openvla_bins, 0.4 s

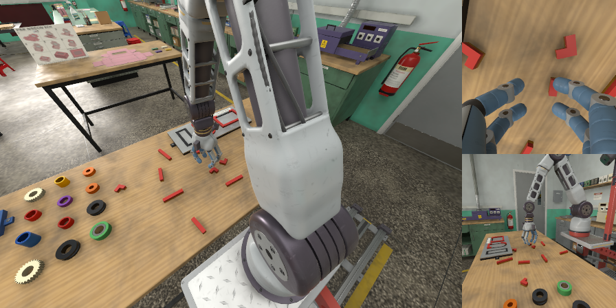R -98 25 680, -1 69 73, 88 36 -33, 35, tips 18 -25 147, 18 26 147, -18 25 146, -18 -25 146. Base. Head -36 47. Camera 574, 0 -68 -74

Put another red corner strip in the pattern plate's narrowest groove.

131 154 122 127 142 145 71 128 128 128 128 128 128 128 128 128 128 128 128 128 128 128 128 128
